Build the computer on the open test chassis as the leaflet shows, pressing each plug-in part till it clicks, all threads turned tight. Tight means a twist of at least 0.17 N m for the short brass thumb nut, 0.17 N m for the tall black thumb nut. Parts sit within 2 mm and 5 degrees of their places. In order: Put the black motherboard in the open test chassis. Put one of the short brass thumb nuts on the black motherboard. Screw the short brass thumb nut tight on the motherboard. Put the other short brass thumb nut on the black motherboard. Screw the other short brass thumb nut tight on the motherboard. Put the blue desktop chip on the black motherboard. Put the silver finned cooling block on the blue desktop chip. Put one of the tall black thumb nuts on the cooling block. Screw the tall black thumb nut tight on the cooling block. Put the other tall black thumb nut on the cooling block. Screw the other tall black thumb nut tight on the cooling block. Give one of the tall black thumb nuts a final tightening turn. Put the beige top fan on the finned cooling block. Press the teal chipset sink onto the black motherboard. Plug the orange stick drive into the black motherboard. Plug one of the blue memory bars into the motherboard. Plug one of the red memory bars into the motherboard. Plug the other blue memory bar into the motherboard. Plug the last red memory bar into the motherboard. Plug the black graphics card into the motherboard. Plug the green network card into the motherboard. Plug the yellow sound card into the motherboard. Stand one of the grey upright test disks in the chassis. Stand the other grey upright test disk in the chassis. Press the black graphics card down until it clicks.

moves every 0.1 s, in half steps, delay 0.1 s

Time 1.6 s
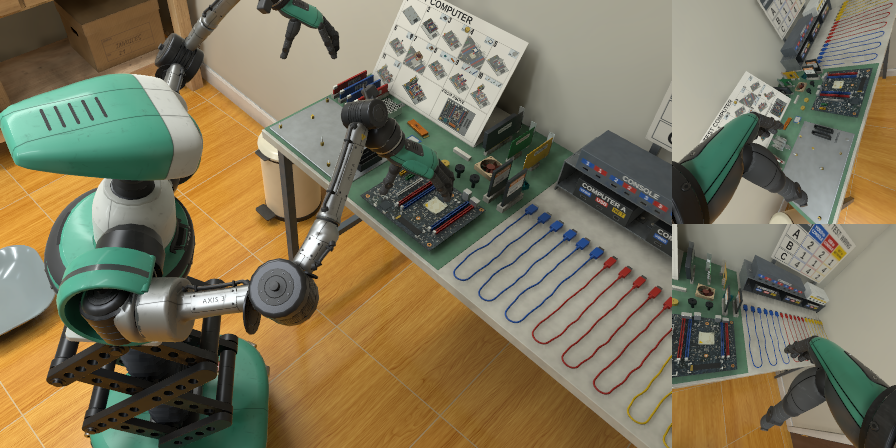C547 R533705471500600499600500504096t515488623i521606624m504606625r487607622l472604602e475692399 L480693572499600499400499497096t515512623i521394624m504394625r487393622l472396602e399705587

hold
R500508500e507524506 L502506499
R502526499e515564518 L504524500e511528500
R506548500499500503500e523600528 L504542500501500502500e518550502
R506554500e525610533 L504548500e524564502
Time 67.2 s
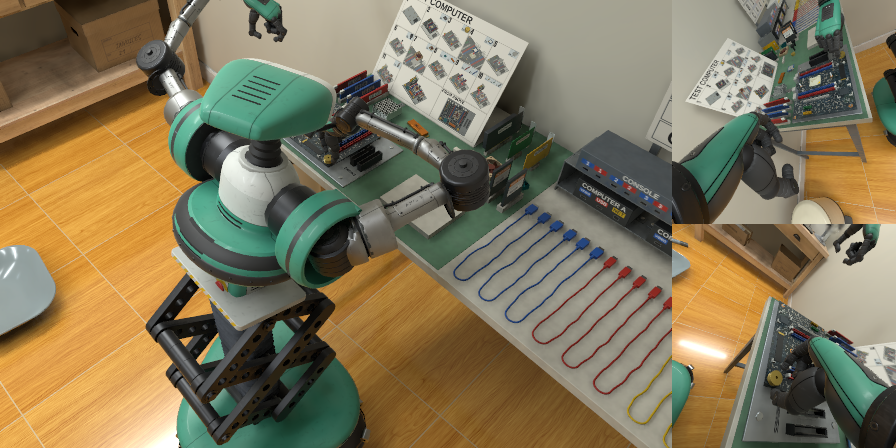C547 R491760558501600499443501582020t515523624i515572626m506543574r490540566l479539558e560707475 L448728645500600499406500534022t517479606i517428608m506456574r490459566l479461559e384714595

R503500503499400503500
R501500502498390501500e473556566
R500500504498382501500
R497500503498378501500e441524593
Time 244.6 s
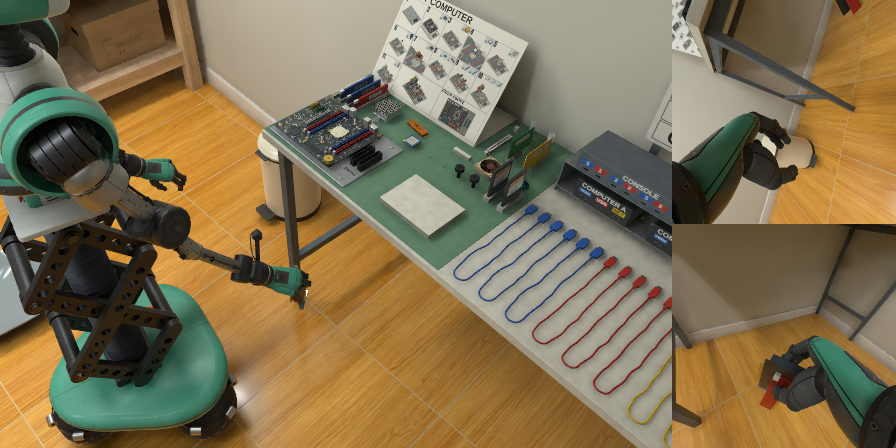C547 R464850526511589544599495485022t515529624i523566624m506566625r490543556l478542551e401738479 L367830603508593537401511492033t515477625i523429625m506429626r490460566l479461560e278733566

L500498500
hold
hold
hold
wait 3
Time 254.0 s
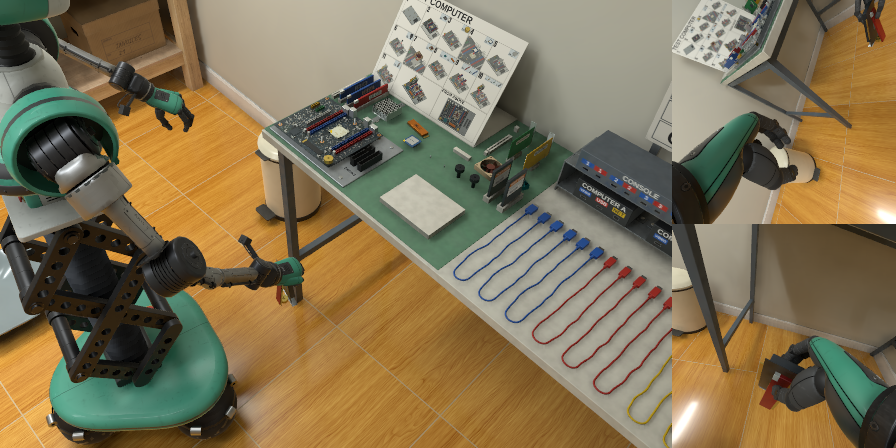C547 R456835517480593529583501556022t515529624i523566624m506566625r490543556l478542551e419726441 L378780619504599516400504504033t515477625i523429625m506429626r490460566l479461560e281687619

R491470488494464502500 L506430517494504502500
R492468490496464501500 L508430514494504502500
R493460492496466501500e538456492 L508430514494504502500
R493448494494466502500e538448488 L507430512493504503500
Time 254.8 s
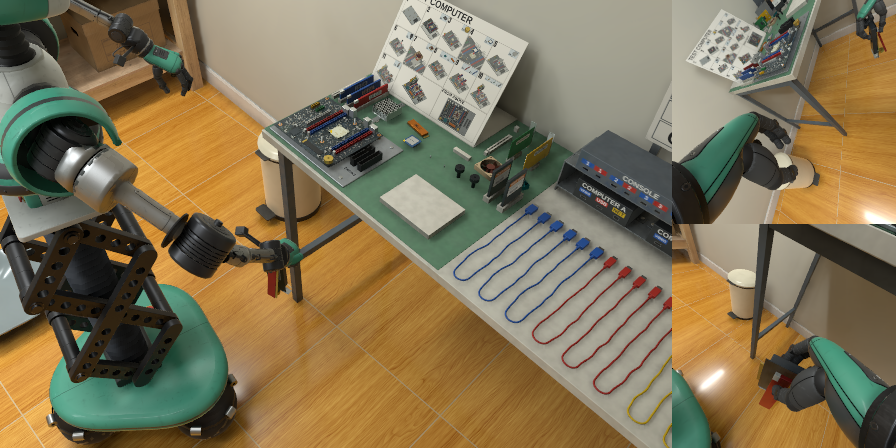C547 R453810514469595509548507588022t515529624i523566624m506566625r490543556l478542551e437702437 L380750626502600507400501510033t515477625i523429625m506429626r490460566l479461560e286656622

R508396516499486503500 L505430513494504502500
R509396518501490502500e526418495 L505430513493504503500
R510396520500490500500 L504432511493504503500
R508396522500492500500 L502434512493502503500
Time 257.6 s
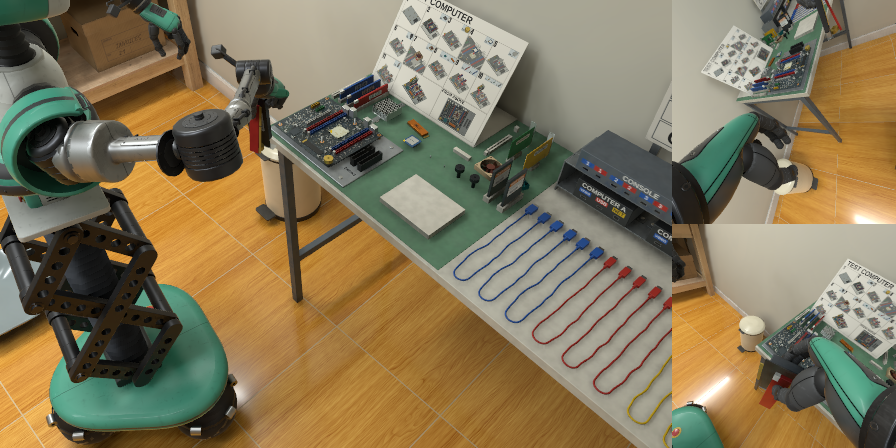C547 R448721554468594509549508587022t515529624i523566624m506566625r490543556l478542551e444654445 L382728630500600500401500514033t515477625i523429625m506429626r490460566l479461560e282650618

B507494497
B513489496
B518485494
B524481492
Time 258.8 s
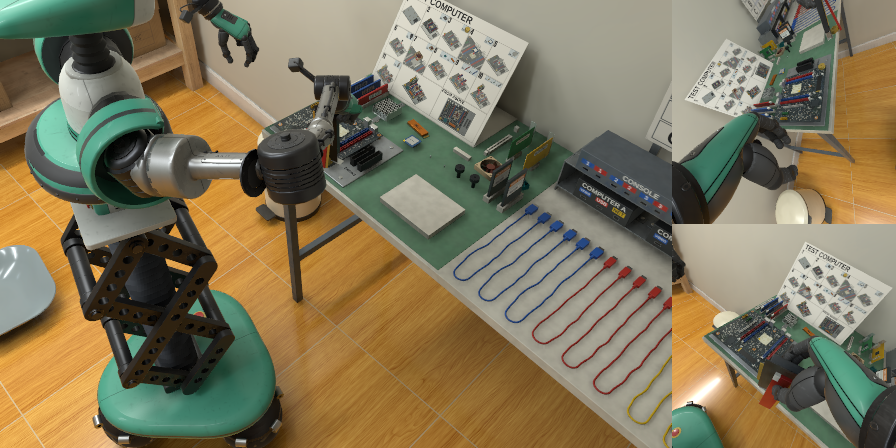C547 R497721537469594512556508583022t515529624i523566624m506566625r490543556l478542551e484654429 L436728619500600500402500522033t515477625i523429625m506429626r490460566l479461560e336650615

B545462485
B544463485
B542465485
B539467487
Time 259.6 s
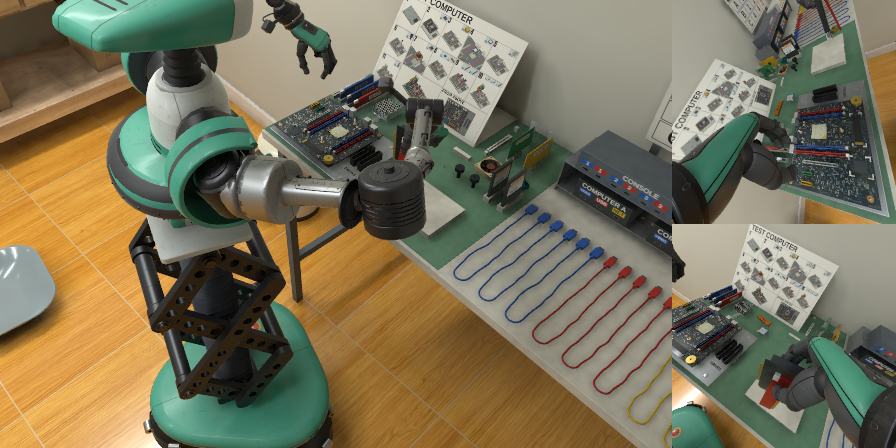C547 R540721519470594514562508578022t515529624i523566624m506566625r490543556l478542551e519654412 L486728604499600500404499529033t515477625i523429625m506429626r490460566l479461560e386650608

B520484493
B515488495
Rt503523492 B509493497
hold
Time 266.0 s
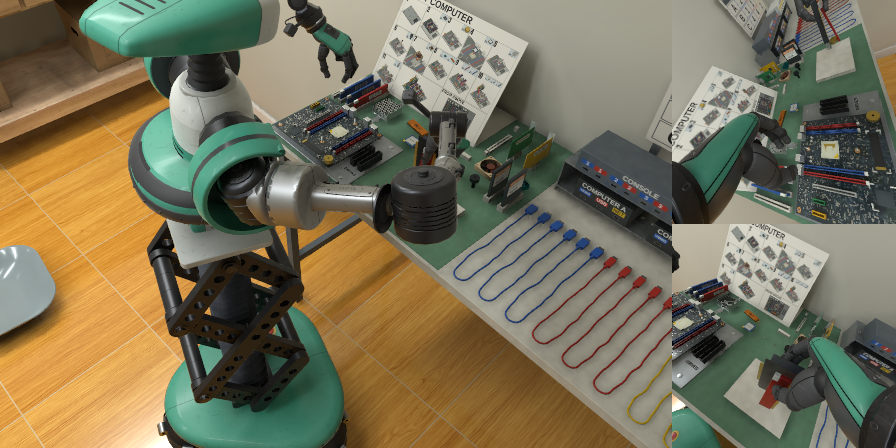C547 R548729520470594514563508577022t515529624i523566624m506566625r490543556l478542551e529657415 L496728601500600500405500531033t515477625i523429625m506429626r490460566l479461560e396650606

R501532508i499489497
R500528504e504504511
R499520503
R501510502
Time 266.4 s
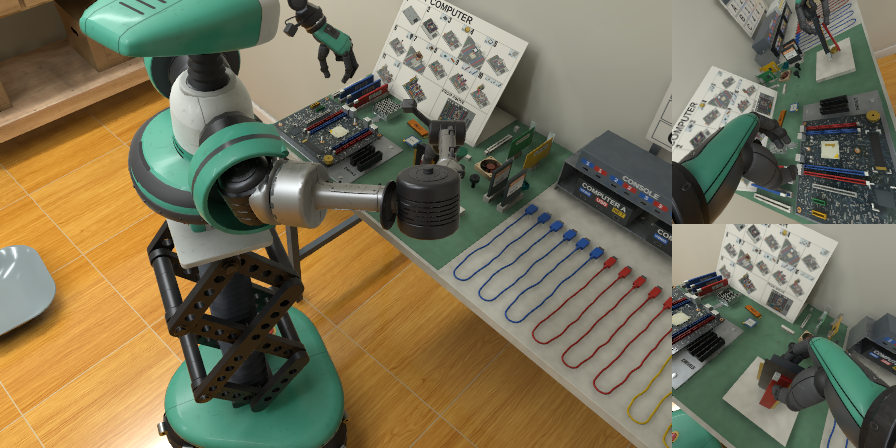C547 R549736521469594514563509577022t515529624i524566625m506566625r490543556l478542551e530659418 L496728601500600500405500531033t515477625i523429625m506429626r490460566l479461560e396650606

hold
R499500498
hold
hold
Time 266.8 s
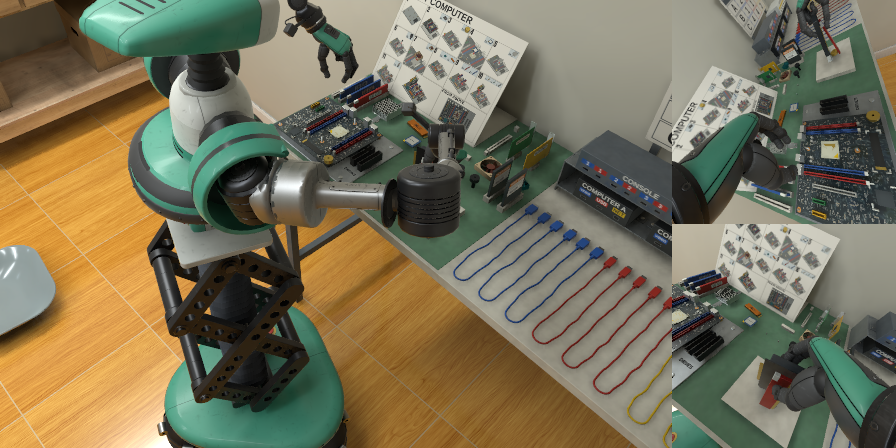C547 R548738521469594514563509577022t515529624i524566625m506566625r490543556l478542551e530659418 L496728601500600500405500531033t515477625i523429625m506429626r490460566l479461560e396650606

hold
R500498500
R500502500
R500504500
R500504500
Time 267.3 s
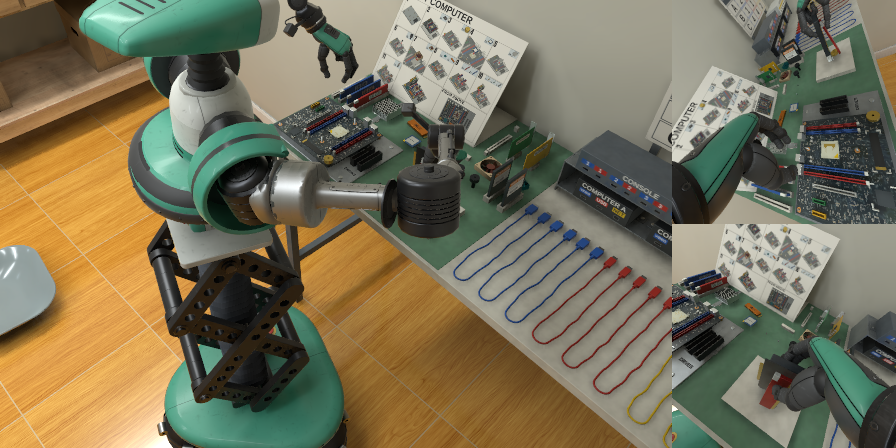C547 R549738521469594514563509577022t515529624i524566625m506566625r490543556l478542551e531659418 L496728601500600500405500531033t515477625i523429625m506429626r490460566l479461560e396650606

R500502500
R500504500
hold
R499502498
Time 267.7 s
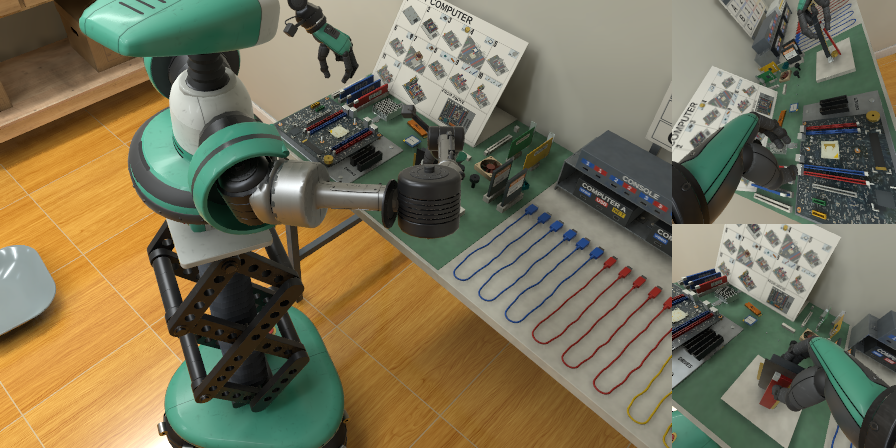C547 R549739521469594514563509577022t515529624i524566625m506566625r490543556l478542551e531660418 L496728601500600500405500531033t515477625i523429625m506429626r490460566l479461560e396650606

R497502499
R498504501
R500502500
R500502500
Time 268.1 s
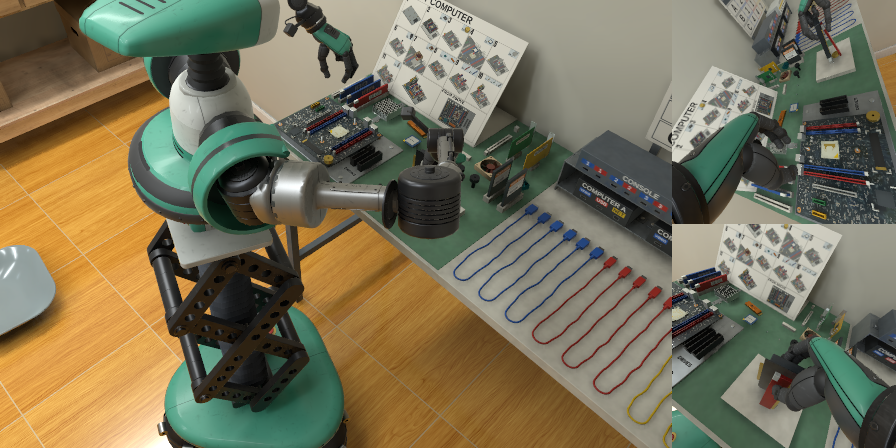C547 R548740521469594514563509577022t515529624i524566625m506566625r490543556l478542551e531660419 L496728601500600500405500531033t515477625i523429625m506429626r490460566l479461560e396650606

R500502500t503523492
R500504500i499489496
hold
R499504498
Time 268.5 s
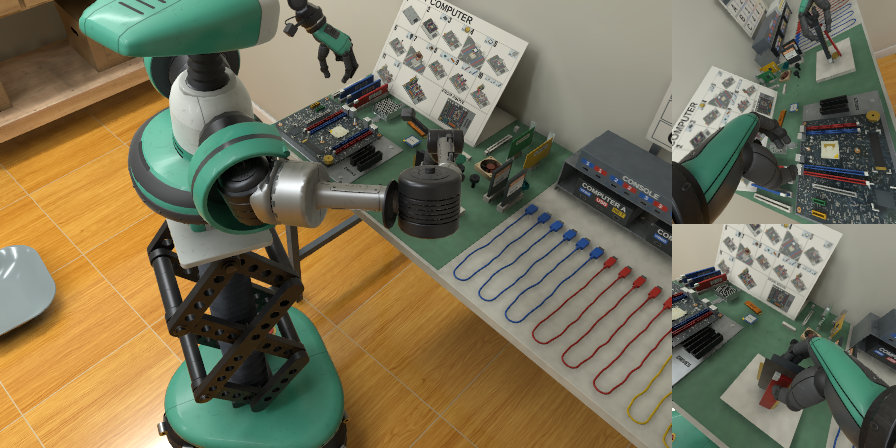C547 R549741521469594514563509577022t516529624i524566624m506566625r490543556l478542551e531661419 L496728601500600500405500531033t515477625i523429625m506429626r490460566l479461560e396650606

R499506498
R500506500
R500500500
Rt502523492
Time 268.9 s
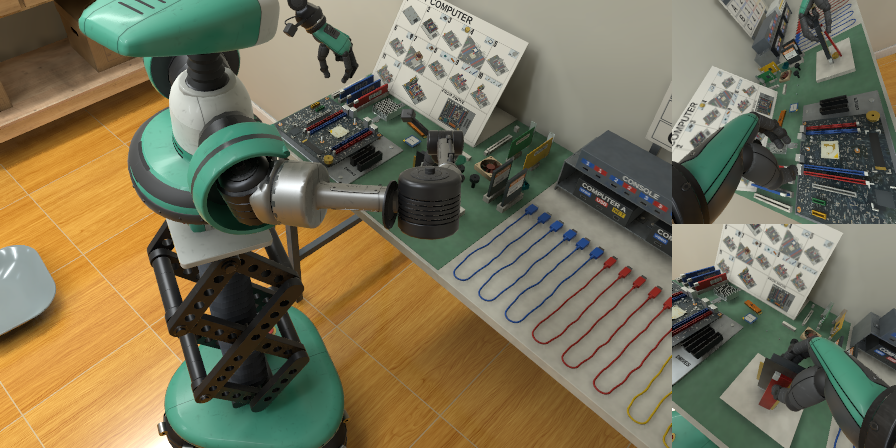C547 R549741521469594514563509577022t516529624i524566624m507566625r490543556l478542551e531661419 L496728601500600500405500531033t515477625i523429625m506429626r490460566l479461560e396650606

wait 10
Ri498489497
hold
Rm499490497
hold
hold
Rt502523492
Rm500490496
hold
hold
hold
hold
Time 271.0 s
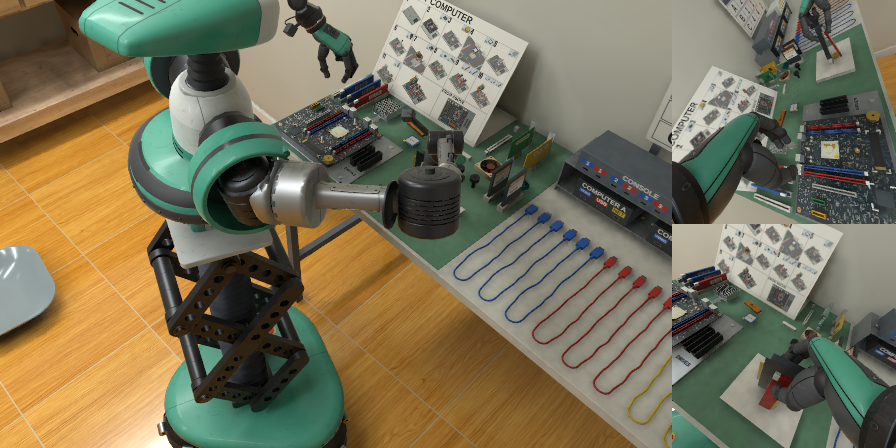C547 R549741521469594514563509577022t515529624i524566624m506566625r490543556l478542551e531661419 L496728601500600500405500531033t515477625i523429625m506429626r490460566l479461560e396650606

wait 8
Rt501523492
hold
hold
Rt502523492
hold
hold
hold
hold
hold
hold
hold
Rt501517494i499491497m499492497
Rt500506498i500497499m500497499
Rt500499500i500501500m500501500
Rt500499500i500502500
Ri500501500
R500498500t500499500i500501500m500501500
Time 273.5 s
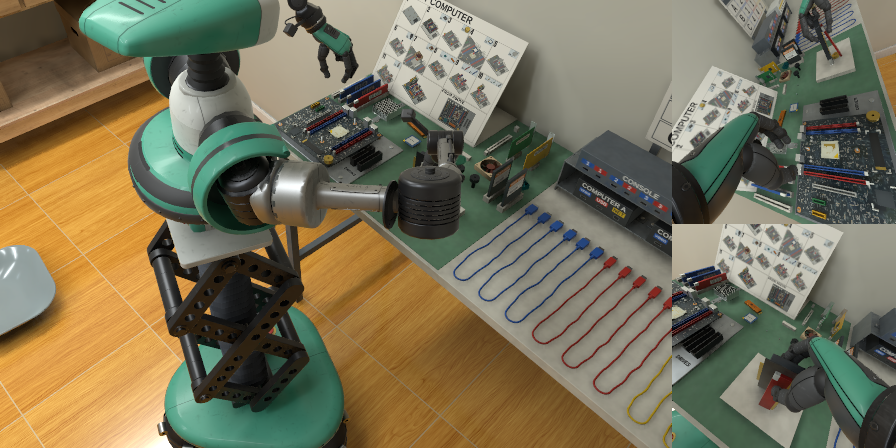C547 R549741521469594514563509577027t515527624i524569625m506569625r490543556l478542551e531661419 L496728601500600500405500531033t515477625i523429625m506429626r490460566l479461560e396650606

Rt500499500i500501500m500501500
Rt500499500m500501500
Ri500499500
Ri500498500
Rt500496500i500500501m500502500r500498502l500499502
Ri500502500r500498503l501498503
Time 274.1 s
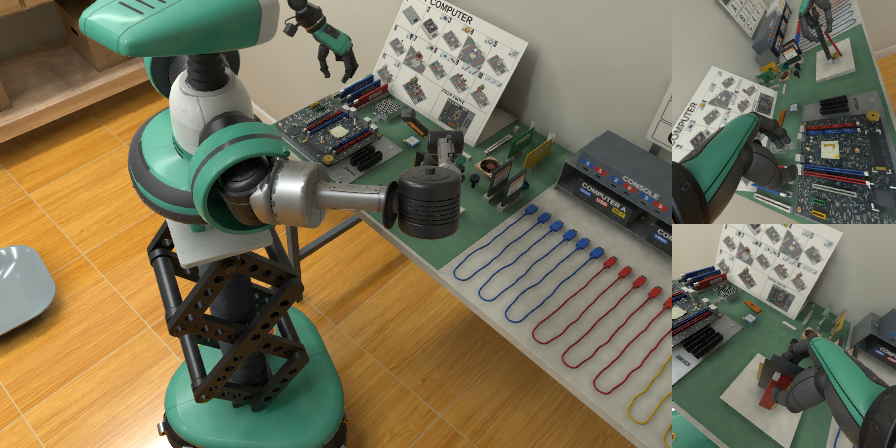C547 R549741521469594514563509577030t515524624i524569625m506570625r490542557l478541552e531661419 L496728601500600500405500531033t515477625i523429625m506429626r490460566l479461560e396650606

Ri500502500r500498503
Rr500498503l501498503
Rt500497501i500503501m500503500r500498503l500498503
Rt500497501i500504501r500498503
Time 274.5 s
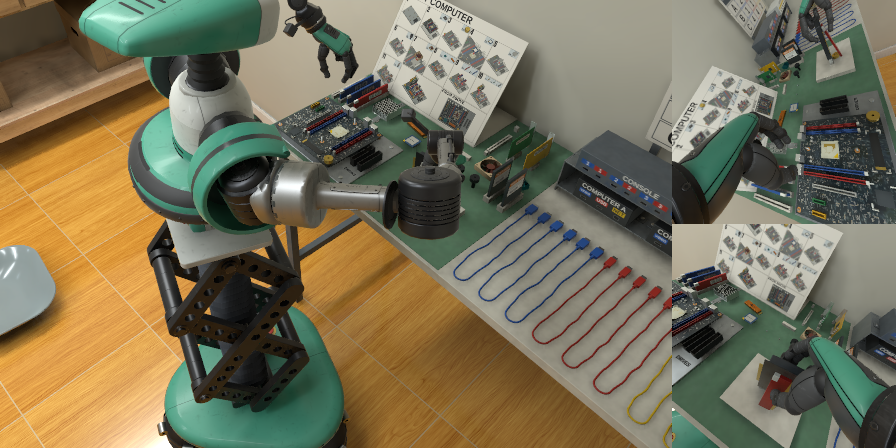C547 R549741521469594514563509577035t515522624i524571625m506572625r490540561l479539556e531661419 L496728601500600500405500531033t515477625i523429625m506429626r490460566l479461560e396650606

Rt500498500r500500502l500500502
Rr500500502
Rr500500502l501500502
Rr500500502
Rt500498500i500502500m500502500l500500501
Rt500497500r500501501l500501501
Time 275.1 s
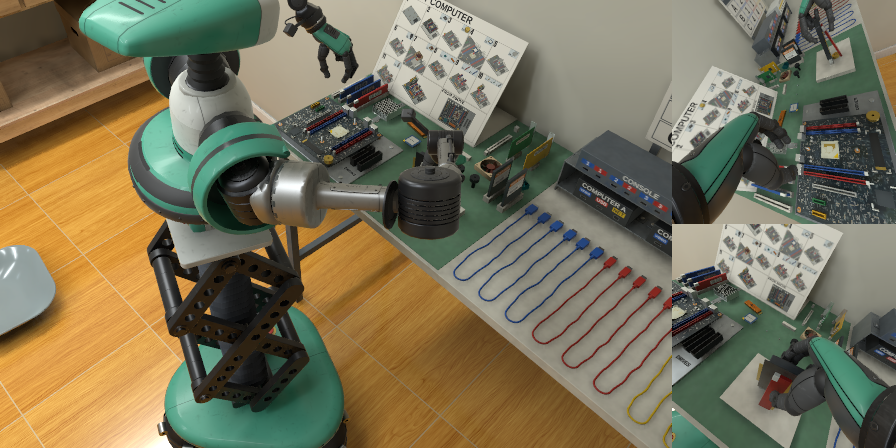C547 R549741521469594514563509577043t515518624i524575626m506576626r490540565l479539559e531661419 L496728601500600500405500531033t515477625i523429625m506429626r490460566l479461560e396650606

Rm500502500r500501501
Rr500501501
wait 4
Lt500501500i500498501m500501499
Lt500508501i499490502m499509495
Lt500520501i496478501m499522478
Lt500529499i494473498m500526459
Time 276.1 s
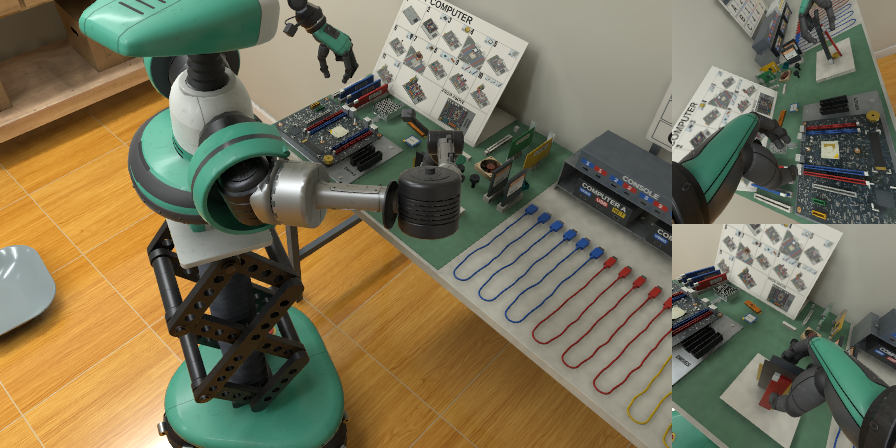C547 R549741521469594514563509577044t515517624i524576626m506576626r490540566l479539559e531661419 L496728601500600500405500531038t515482625i523423627m506435622r490460566l479461560e396650606

Lt500527497i494476496m499517460
hold
Li497494498m501500489
Lm501500495
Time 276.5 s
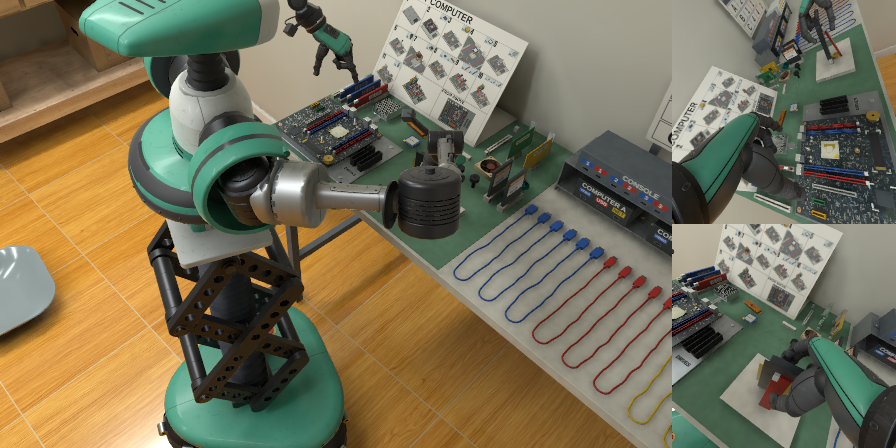C547 R549741521469594514563509577044t515517624i524576626m506576626r490540566l479539559e531661419 L496728601500600500405500531071t515512623i516395624m505457578r490460566l479461560e396650606

Li499500500
hold
R500498500 Lt500491502i500511502m500500499
R500494500 Lt500485502i500516502
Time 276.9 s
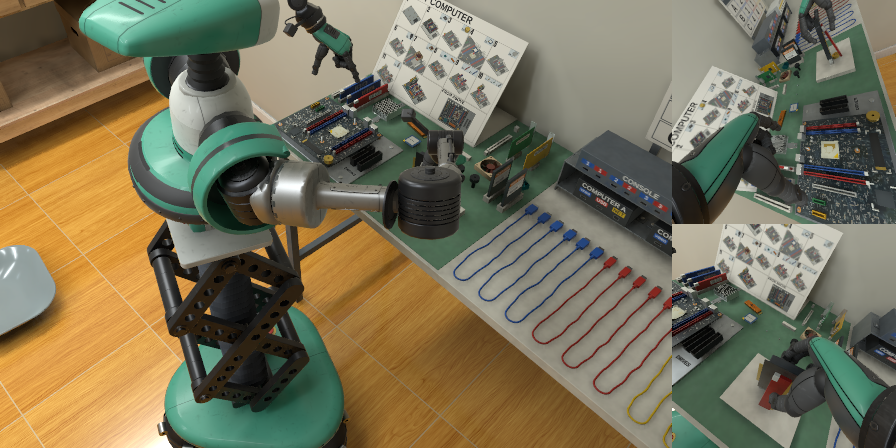C547 R549741521469594514563509577044t515517624i524576626m506576626r490540566l479539559e531661419 L496728601500600500405500531064t515508624i515401625m506457575r490460566l479461560e396650606

R500490500 Lt500484501i500516501
R499486498 Lt500488500i500513500
R499482498 Lt500490500i500512500
R500478500 Li500506500
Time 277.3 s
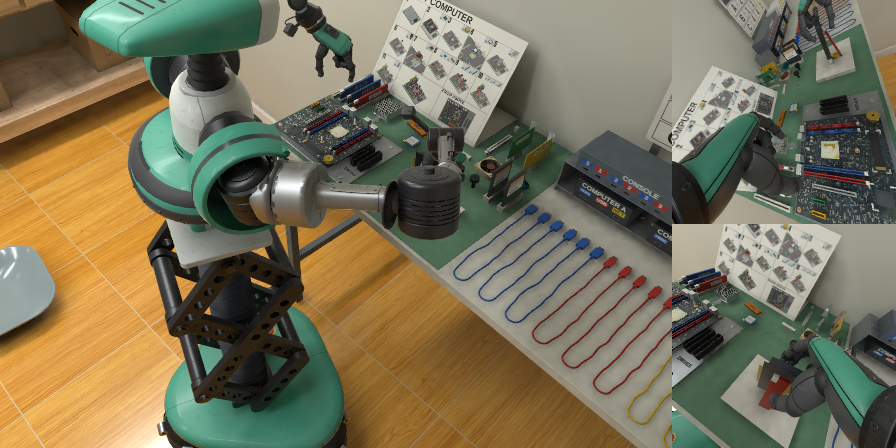C547 R549738521469594514563509577044t515517624i524576626m506576626r490540566l479539559e531660418 L496728601500600500405500531041t515493624i515417625m506457574r490460566l479461560e396650606

R500472500 L501500497t500495500i500505500
R500460500 L510502492500504500500t500497500
R500452500 L518504485500508500500t500497500
R502456499 L526506477498512501500t500497500i500501500
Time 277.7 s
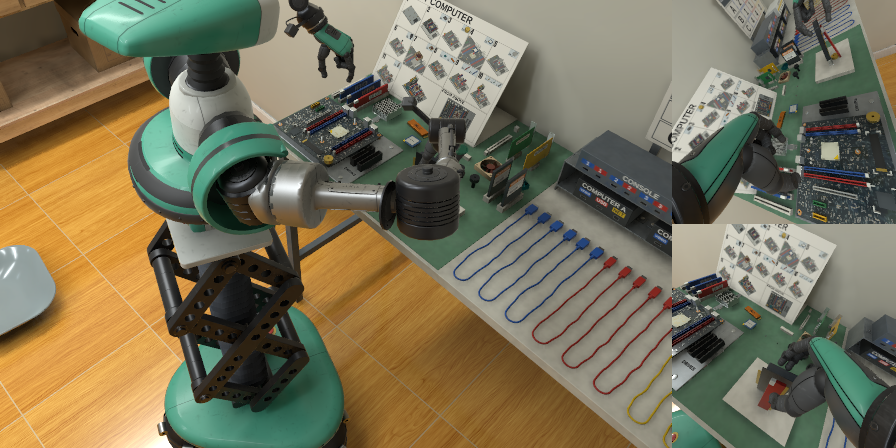C547 R549730521470594514563509577044t515517624i524576626m506576626r490540566l479539559e530658416 L498729599500600500406499534033t515487625i515422625m506457574r490460566l479461560e397652607

R501464497503502501500 L529506474498512501500t500500499i500501500e510580520
R503468497 L526508477498510501500t501494499i501508499m500500499r500500499l500500499e502632516
R512470487507504506500e492496479 L534510466499514498500t500499500i500502500m500499500r499500500l500499500e517672506
R532478471517510511500e486514458 L554514439499522498500t501490499i501508499m500500499r500500499l500499499e558676495
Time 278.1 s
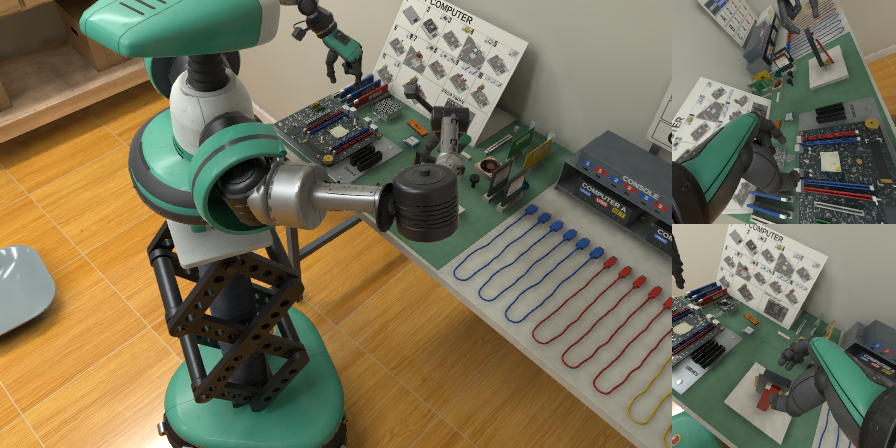C547 R550724520468593517564508577044t515517624i524576626m506576626r490540566l479539559e528656413 L503730594500600499409500542027t515484624i516427625m506457574r490460565l479461559e399677610

R548486456525516516500e483532442 L563512417502526499500t500501501i500496501m500500501r500500501l500500501
R554500445529518519500e477548440 L560512405506524498500
R552506446529518521500t500505500i500495500m500495500e480552448 L546508401507518495500
R547506455529518519500t500507499i500496499m500497499e479544455 L534504404506514493500i499498500
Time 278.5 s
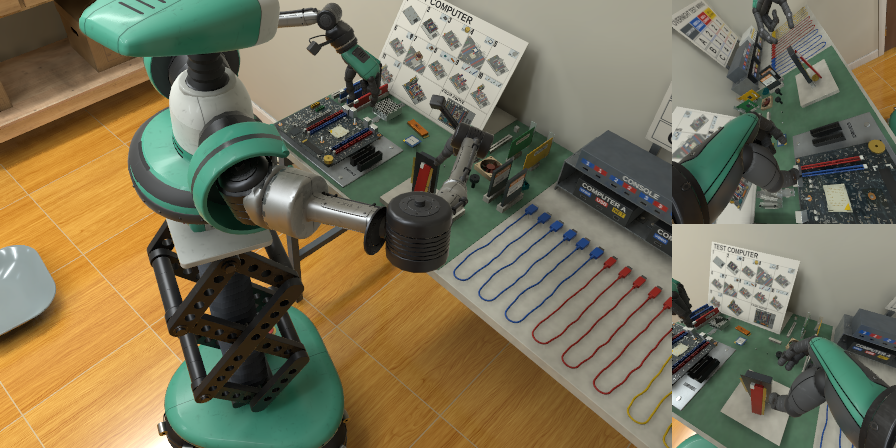C547 R560722512461584538572502569042t515518624i524575626m506575626r490540566l479539559e524664402 L515733576502600502417500556029t515484625i516423626m506457575r490460566l478461560e415700608

R536512465528516517500t500502500i500497500m500498500 L524504405506510493500
R526516473527516515500t500503500i500497500m500498500 L519502408508506493500
R516530479523516517500t501511498i499493499m500493499r500500498l500500498 L515506404508506493500
R508532488523514515500t500502500i500498500m500498500r499500500l500501500 L516502402510506492500
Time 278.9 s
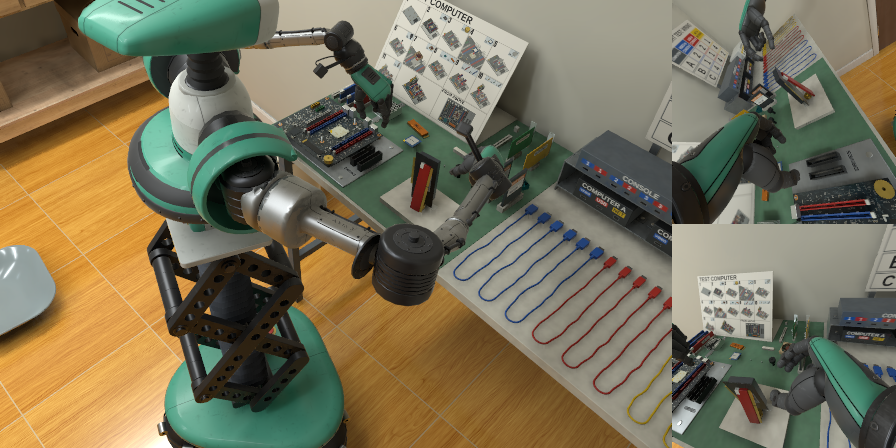C547 R565725507457570557580499560031t515525624i524569625m506571625r490540565l479539559e521673396 L519734557506600507421500561030t515484625i515422626m506457575r490460566l478461560e425707604

R502538495523514515500t500498500i500502500r500500501l500500501 L516502402510506492500
R496544500523514515500l500500501 L515502404508504493500
R493542503523514515500 L514502407509504490500
R491542504522514513500e480564493 L514502411511504489500
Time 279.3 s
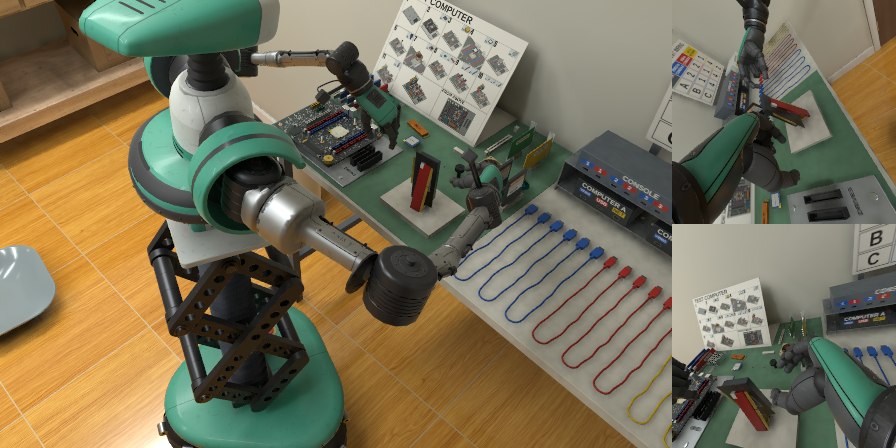C547 R565734507457553573586499551033t515523624i524571625m506571625r490540566l479539560e518683394 L523734535513598515423501564030t515484625i515422626m506457575r490460566l478461560e437714597

R493536503517512511500e478560493 L515502422514504486500
R494528502512508508500 L518502435518502485500
R496512501508504505500 L520500450521500481500
R498506501 L518502463521500481500
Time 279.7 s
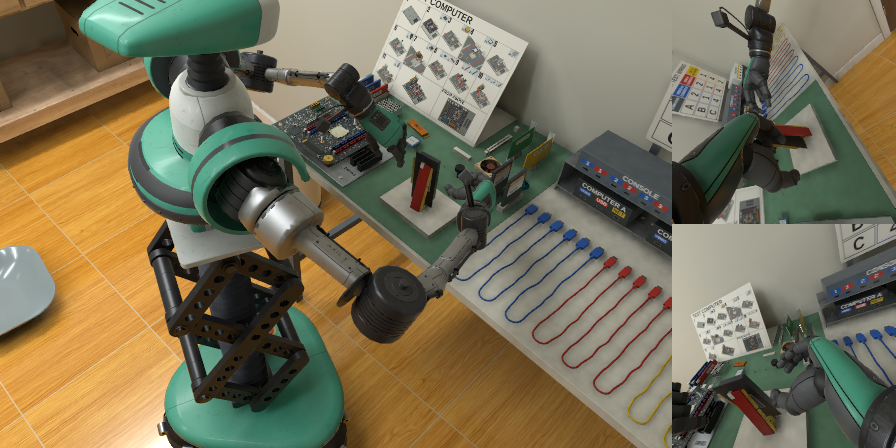C547 R564739508458545579588500547033t515523624i524571625m506571625r490540566l479539560e515692393 L527734524523594525424501565030t515484625i515422626m506457575r490460566l478461560e448718589

L515502471521500481500
L514502475521498481500
L516502475519498482500
L516502475519500482500
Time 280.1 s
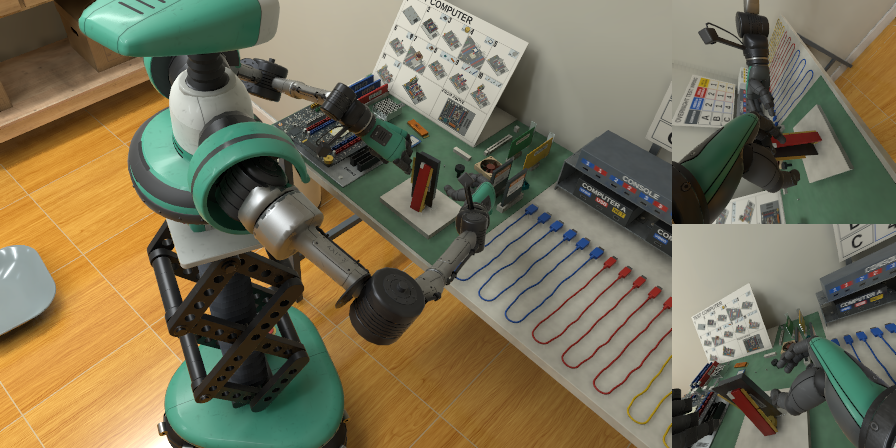C547 R564739508458544579588500547033t515523624i524571625m506571625r490540566l479539560e515693393 L531735519534586539424501564030t515484625i515422626m506457575r490460566l478461560e453720583

L516502475521500481500
L516502475521500481500
L516504475519498482500
L514504475519498482500
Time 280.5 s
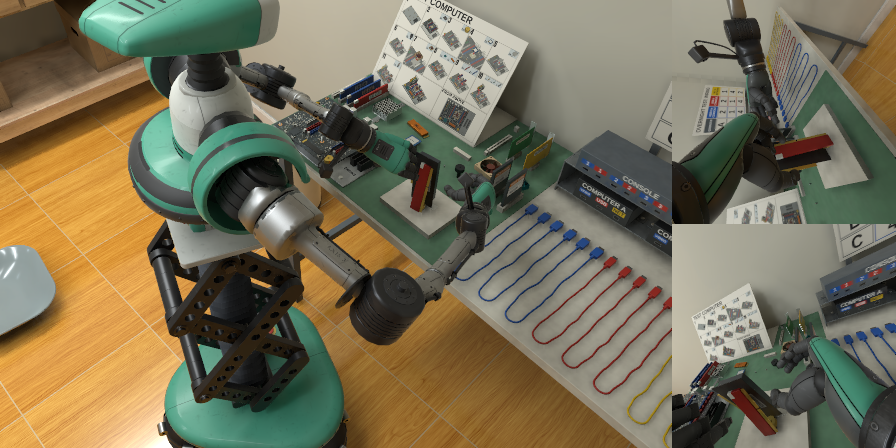C547 R564739508458544579588500547033t515523624i524571625m506571625r490540566l479539560e515693393 L535735513545573552423502564030t515484625i515422626m506457575r490460566l478461560e458721578

L516502475521498481500
L516502475522500483500
L514502480518500485500
L510502486513500489500
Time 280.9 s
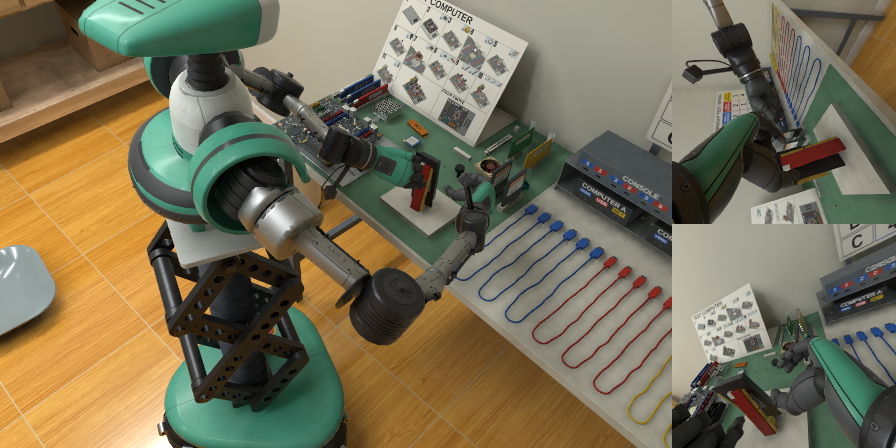C547 R564739508458544579588500547033t515523624i524571625m506571625r490540566l479539560e515693393 L538735510552561560423502564030t515484625i515422626m506457575r490460566l478461560e462721572

L507502491508500493500
L502500495
hold
hold
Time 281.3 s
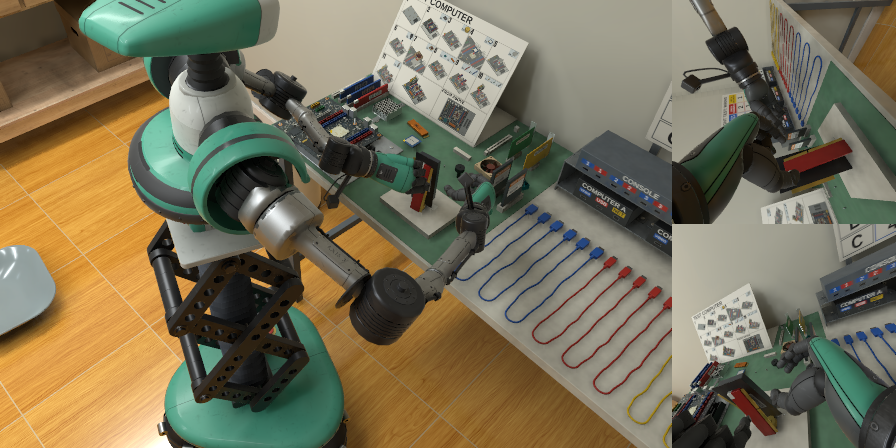C547 R564739508458544579588500547033t515523624i524571625m506571625r490540566l479539560e515693393 L539735508554557562423502564030t515484625i515422626m506457575r490460566l478461560e463721571

hold
L501504504
L505506507
L509510512
L509512514
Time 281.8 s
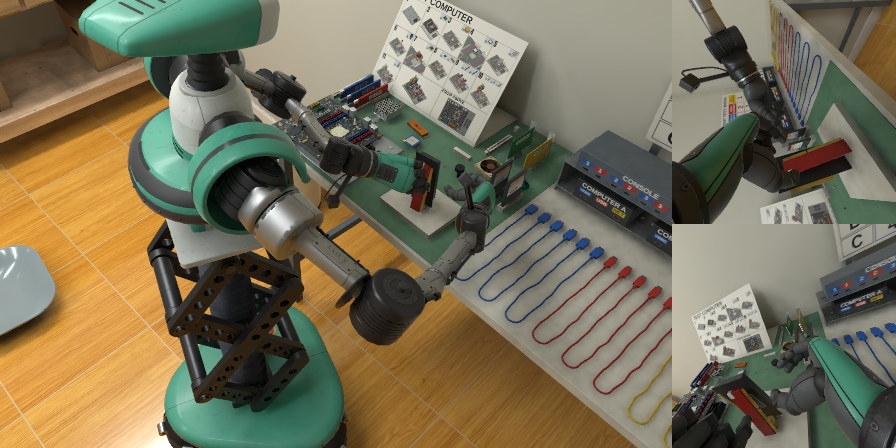C547 R564739508458544579588500547033t515523624i524571625m506571625r490540566l479539560e515693393 L540737510554557562423502564030t515484625i515422626m506457575r490460566l478461560e462721572

L510514515
L510514515
L510514515501500502500
L510512515
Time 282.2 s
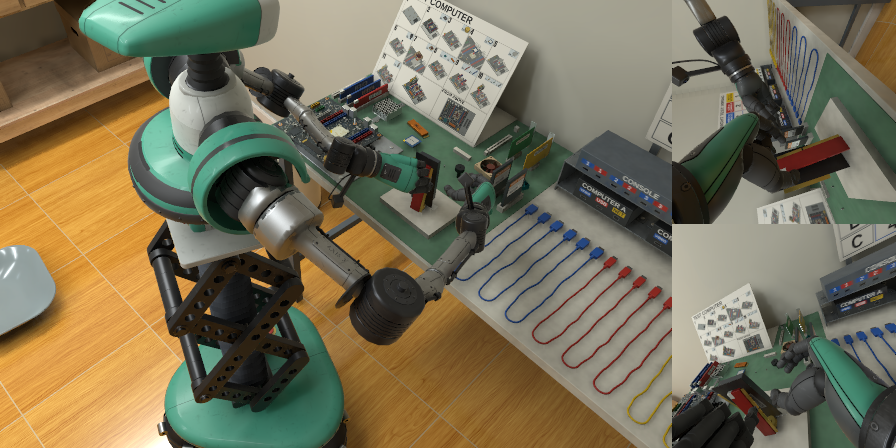C547 R564739508458544579588500547033t515523624i524571625m506571625r490540566l479539560e515693393 L542740513553557562423502564030t515484625i515422626m506457575r490460566l478461560e461721574

L509510512
L507508508
hold
hold
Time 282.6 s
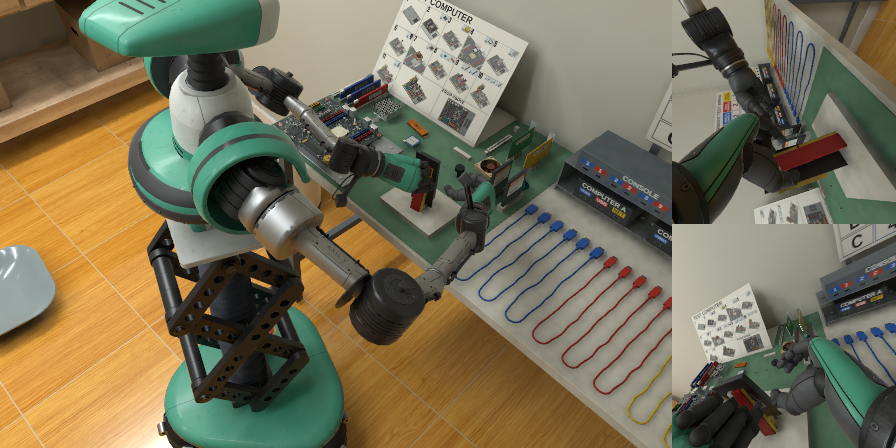C547 R564739508458544579588500547033t515523624i524571625m506571625r490540566l479539560e515693393 L544741514553557562423502564030t515484625i515422626m506457575r490460566l478461560e460721574

L498500501
hold
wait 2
L501500502
L503502503
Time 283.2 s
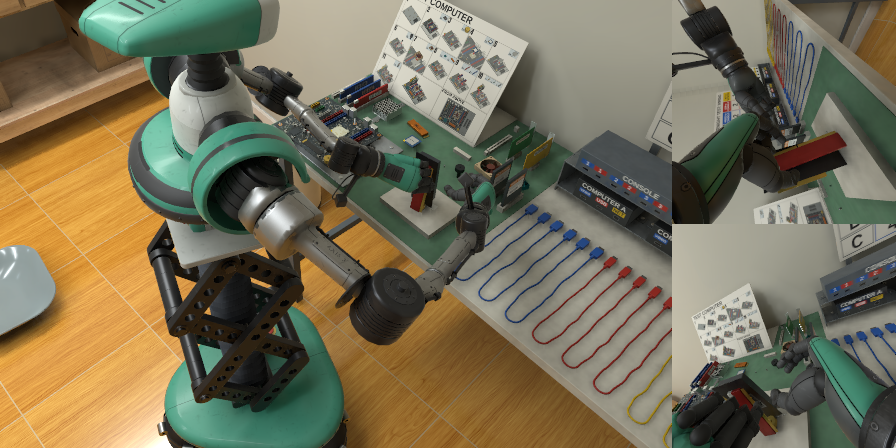C547 R564739508458544579588500547033t515523624i524571625m506571625r490540566l479539560e515693393 L544741515553557562423502564030t515484625i515422626m506457575r490460566l478461560e460721575

L504504505
L504504505500502500500
L502506506
L503506507
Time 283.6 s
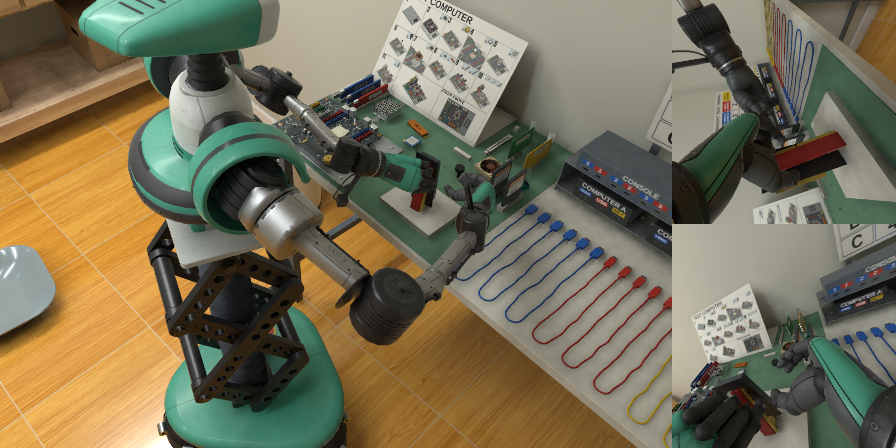C547 R564739508458544579588500547033t515523624i524571625m506571625r490540566l479539560e515693393 L544742515554557562424502565030t515484625i515422626m506457575r490460566l478461560e460721575

L502506506
L501502504
L501502502
Lt500495500i500504500
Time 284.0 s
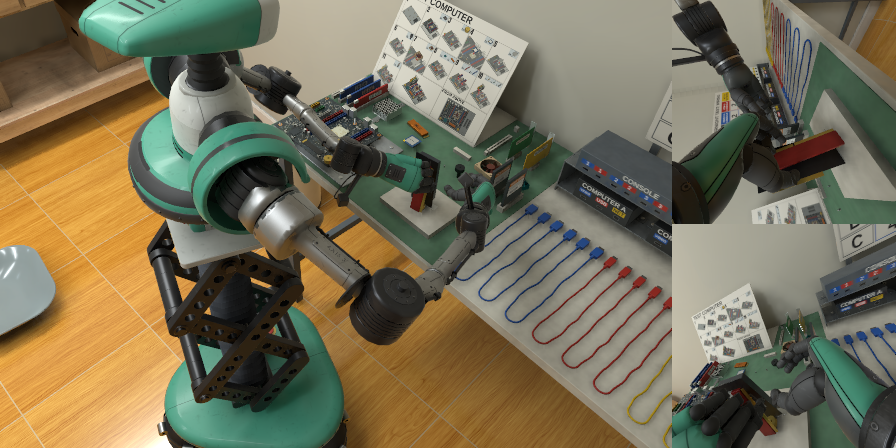C547 R564739508458544579588500547033t515523624i524571625m506571625r490540566l479539560e515693393 L545743517554557562424502565030t515484625i515422626m506457575r490460566l478461560e459721576

Lt500493500i500506500
Li500506500
L500498500t500494500i500506500
Lt500494500i500506500
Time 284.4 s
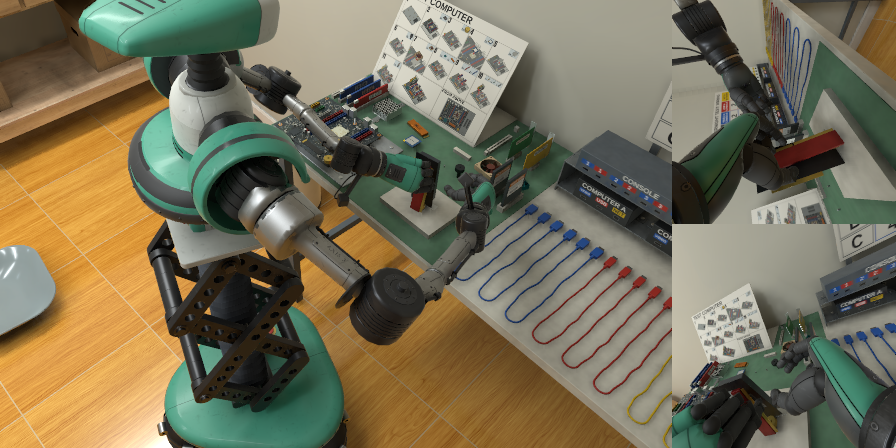C547 R564739508458544579588500547033t515523624i524571625m506571625r490540566l479539560e515693393 L545743517554557562424502565020t515477625i515429626m506457575r490460566l478461560e459721576

Lt500494500i500507500
Lt499498499i500503499
Lt500489497i501511497m500500498r500500498l501500498
Lt501483495i502517495m500500497r500500497l501500497
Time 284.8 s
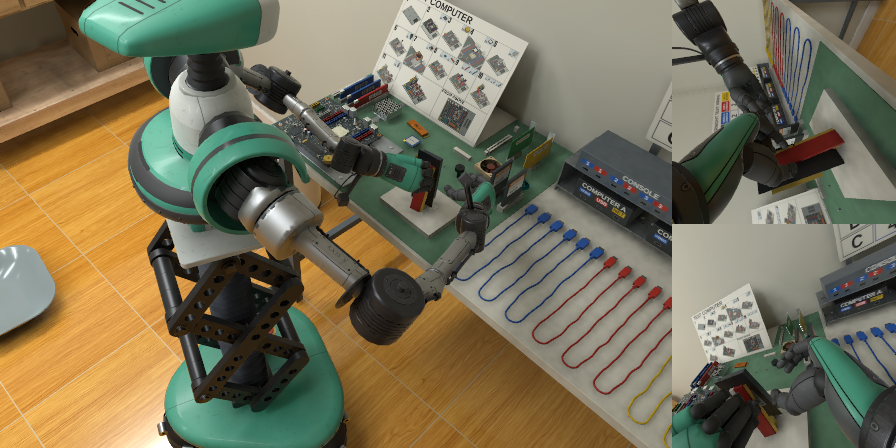C547 R564739508458544579588500547033t515523624i524571625m506571625r490540566l479539560e515693393 L545743517554557562424502565012t515473625i515434625m506457575r490460566l478461560e459721576

Lt500499500i500500501m499500500r500500501l501500500
Lt500502502i500498502m500500502r500500501l500500501
Lt499504503i499497503m500500502
Lt500499501i500503501
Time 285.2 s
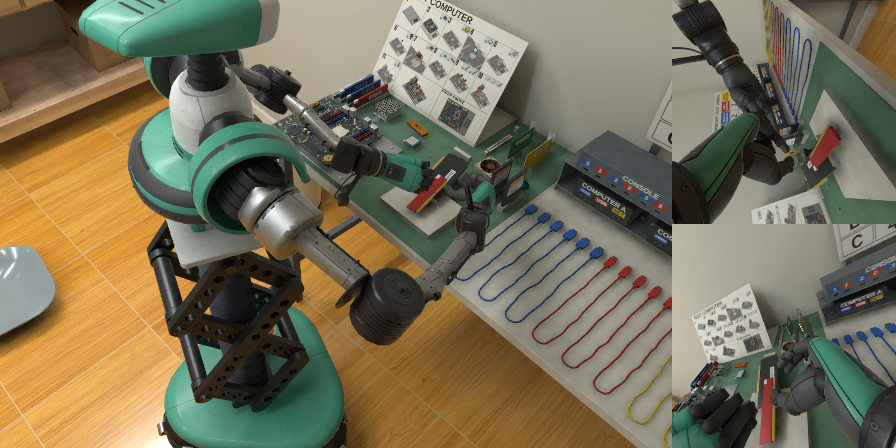C547 R564739508458544579588500547033t515523624i524571625m506571625r490540566l479539560e515693393 L545743517554557562424502565004t515467624i516440625m506457574r490460566l479461559e459721576

Lt500495500i500505500
Lt500494500i501506500
Lt500495500i501506500
Lt500495500i501505500
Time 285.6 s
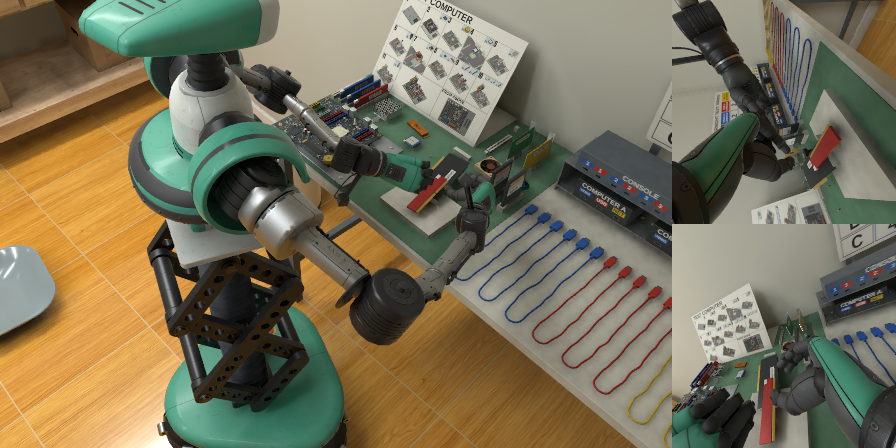C547 R564739508458544579588500547033t515523624i524571625m506571625r490540566l479539560e515693393 L545743517554557562424502565000t515462625i516445626m506457574r490460566l479461559e459721576

Lt500497499i501505499
Lt501488496i502513495m500500498r500500498l500500498
Lt501487495i502513495m500500497r500500497l501500497
Lt500495498i500505498m500500497r500500497
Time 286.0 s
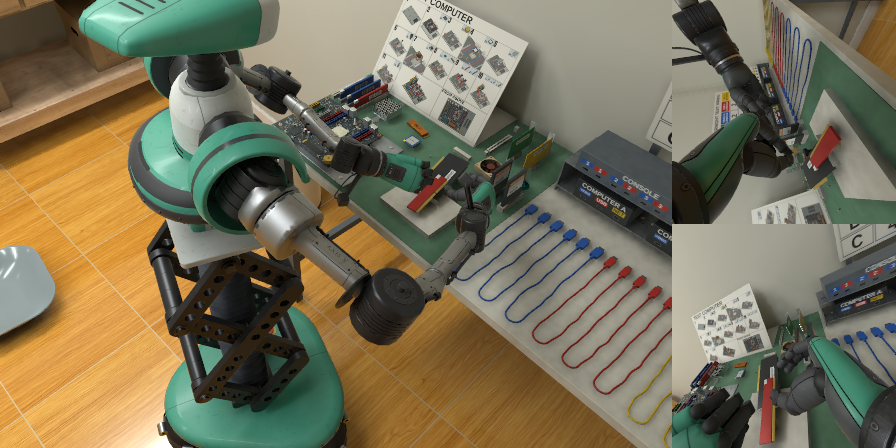C547 R564739508458544579588500547033t515523624i524571625m506571625r490540566l479539560e515693393 L545743517554557562424502565000t515459624i517450625m506457573r490460564l479461558e459721576

Lm500500497r500500497l501499497
Li501504499m500500497r500500497
Lm500500497r500499498l500499499
Lt501496499l500499499
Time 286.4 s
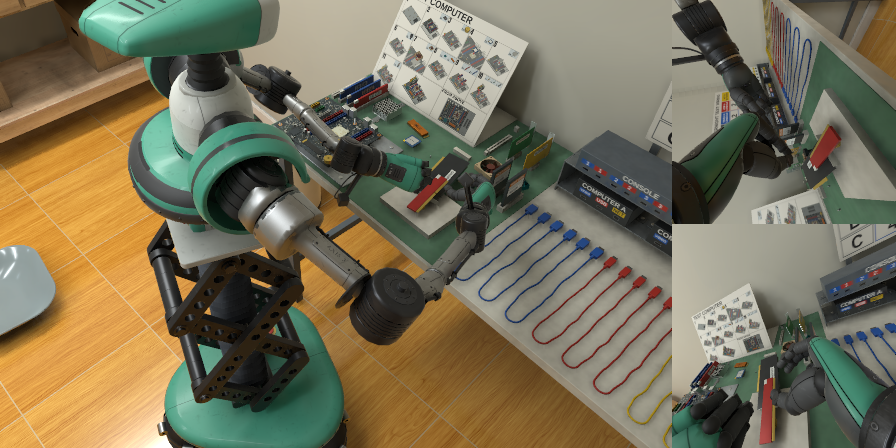C547 R564739508458544579588500547033t515523624i524571625m506571625r490540566l479539560e515693393 L545743517554557562424502565000t515460624i517448626m506456569r490460561l479460555e459721576

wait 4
Li500503499
hold
hold
Lt500496498
Li501503499
hold
hold
Li500501499
hold
Lt500496499l500501501
hold
hold
